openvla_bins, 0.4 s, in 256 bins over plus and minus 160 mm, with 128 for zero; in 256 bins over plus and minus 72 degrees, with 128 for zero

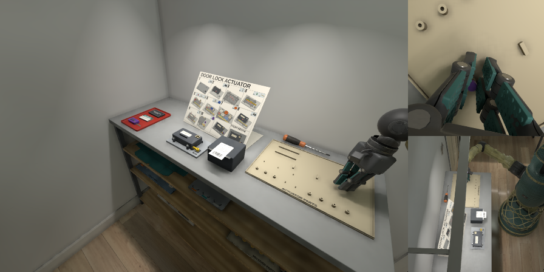R 479 160 571, -17 82 55, 0 -56 83, 12. Base. Camera 491, 0 -83 -55

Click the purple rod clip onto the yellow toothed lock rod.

123 89 105 128 131 130 1 128 128 128
